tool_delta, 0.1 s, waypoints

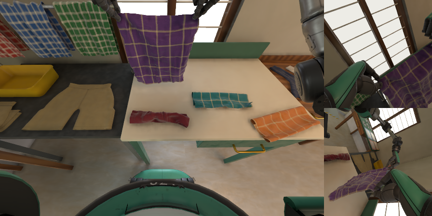R 117 112 454, -31 88 36, -91 -17 -38, 0, tips 12 40 125, 16 52 126, 7 45 63, -10 43 56, -22 42 51. L -145 114 453, 32 88 35, -16 41 -90, 0, tips 15 -41 124, 16 -54 126, 6 -45 63, -10 -43 56, -22 -42 51. Base. Head 0 48. Camera 1293, 0 82 58, 100 0 0

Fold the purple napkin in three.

R501495499499501500500t503515495i502486495m500500500r500500500l500500500 L504498502499500500501t501488496i502514495m500500500r500500500l501501500 B499503500
